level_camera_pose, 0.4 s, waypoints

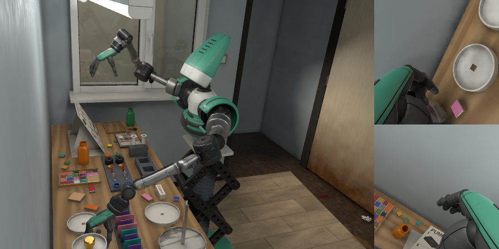R -389 411 1669, 0 100 0, -95 0 -32, 96, tips 15 -12 123, 21 106 124, 4 106 125, -13 107 122, -28 104 102. L -247 855 947, 5 93 -38, 99 -2 10, 31, tips 15 -15 124, 15 -79 126, 6 -44 74, -10 -40 66, -21 -39 60. Base. Camera 933, 3 36 93, 100 -9 0
R403603667500600500405500468096t500500500i500500500m500500500r500500500l500500500 L438714487505593462599498510031t500500500i500500500m500500500r500500500l500500500 B500500500

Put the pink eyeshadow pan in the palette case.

R403603667500600500406500467096 L438723482507592461599499516031l500499499
